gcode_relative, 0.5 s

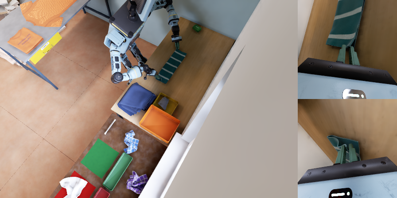R 484 -195 29, 62 24 -74, -77 0 -64, 12. L 481 257 26, 53 -57 -62, -76 0 -65, 12. Base. Camera 960 -1039 1725, -23 32 -92, 85 53 -3

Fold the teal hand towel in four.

T1 G91 G1 X-11.1 Y-5.0 Z2.2 A0.1 B-0.2 C0.0 S17.7
T2 G91 G1 X-9.7 Y6.2 Z1.6 A0.0 B0.0 C0.0 S17.6
